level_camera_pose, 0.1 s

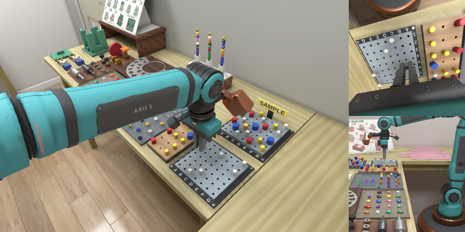R 49 513 462, 0 100 0, -66 0 75, 10. Camera 565, -4 65 76, 100 6 0
R512628366500600500434500575010

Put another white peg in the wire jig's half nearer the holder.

R513632365500600500434500575000
